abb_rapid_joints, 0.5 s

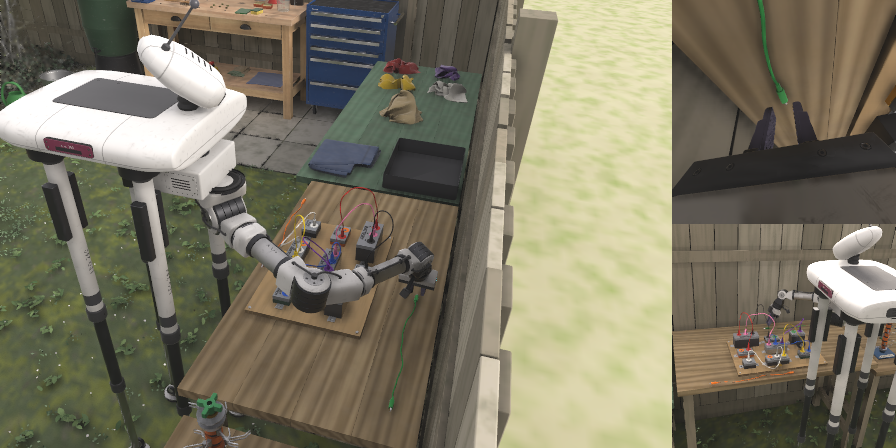R joints 34 81 -95 89 95 -65 -35, 791 198 849, 2 40 -91, -100 5 0, 25. Torso joints 667. Base. Camera 868 -1113 1984, -21 79 -57, 96 29 4
MoveAbsJ [33.7,81.3,-94.9,88.5,95.0,-64.9,-35.0], vmax, fine, tool0;
g_MoveTo 25.5;
Set_torso [667.3];
Set_base [0.0,0.0,0.0];

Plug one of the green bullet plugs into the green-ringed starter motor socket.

MoveAbsJ [34.4,79.2,-94.6,87.3,96.4,-64.0,-41.4], vmax, fine, tool0;
Set_torso [666.5];
Set_base [0.1,-0.1,0.0];
